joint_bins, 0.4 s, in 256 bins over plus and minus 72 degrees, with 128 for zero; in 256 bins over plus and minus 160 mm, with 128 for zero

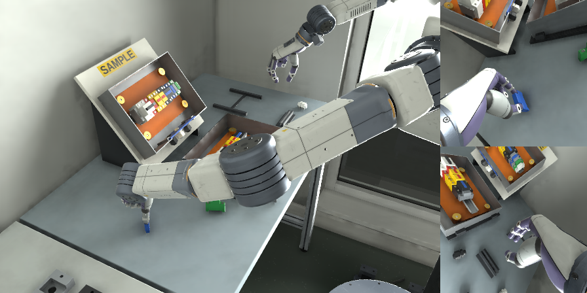R joints 93 42 -112 98 72 -36 27, 589 -125 179, 0 0 -100, 77 64 0, 26, tips 15 26 124, 24 67 125, 7 67 125, -10 40 66, -22 39 59. L joints 54 68 -83 63 130 -37 -66, 545 516 45, 1 1 -100, -84 54 0, 12, tips 15 -27 125, 15 -65 126, 7 -43 74, -10 -40 66, -22 -39 60. Torso joints 778. Base. Camera -140 972 837, 55 -60 -59, -73 -68 0

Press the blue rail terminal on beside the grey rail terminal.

128 128 128 129 128 128 128 70 128 128 128 128 128 128 128 128 128 128 128 128 128 128 128 130 131 127 132 125 129 133 0 129 120 125 129 137 124 128 128 125 128 128 125 128 128 126 128 128 128 128
